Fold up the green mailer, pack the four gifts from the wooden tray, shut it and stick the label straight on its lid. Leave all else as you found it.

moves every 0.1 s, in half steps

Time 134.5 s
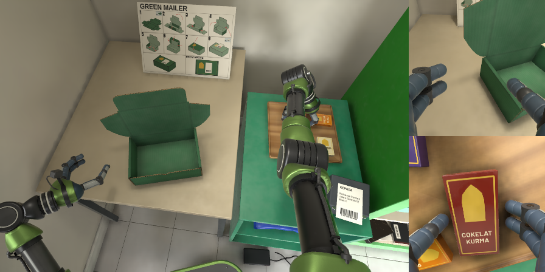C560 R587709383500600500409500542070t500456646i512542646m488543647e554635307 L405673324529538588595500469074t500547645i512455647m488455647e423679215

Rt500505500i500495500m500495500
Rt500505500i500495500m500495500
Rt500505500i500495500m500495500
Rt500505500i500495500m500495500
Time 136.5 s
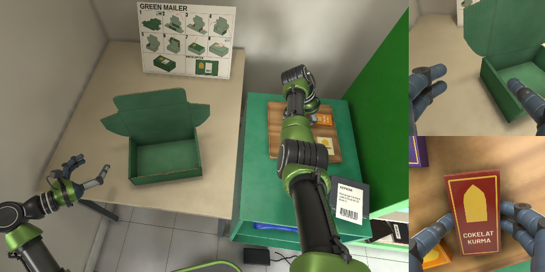C560 R587709383500600500409500542050t500466645i512533646m488533647e554635307 L405673324529538588595500469074t500547645i512455647m488455647e422679215

R499446496
R499412496
R495392493500496500500
R470386484500484500500
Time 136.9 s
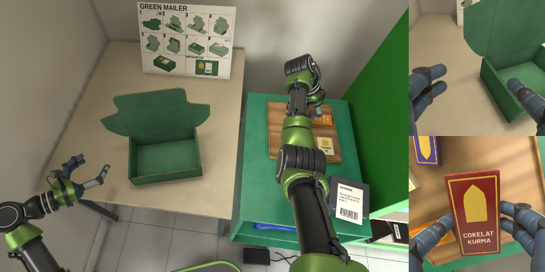C560 R587695383500600500409500541050t500466645i512533646m488533647e553639305 L405673324529538588595500469074t500547645i512455647m488455647e423679215

R441398469500468500500
R400430451500448500500
R371462438500432500500
R351486428498422500500
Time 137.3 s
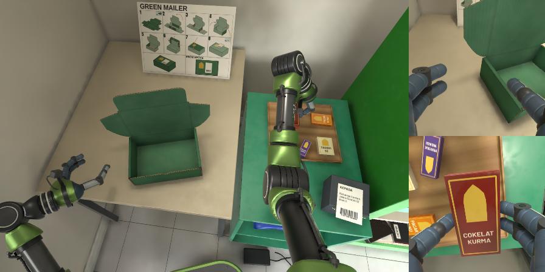C560 R574684377500600501402500518050t500466645i512533646m488533647e546651297 L405673324529538588595500469074t500547645i512455647m488455647e422679215

R346496425498418500500
R346498425498418500500
R346500425500418500500
R345500427500418500500
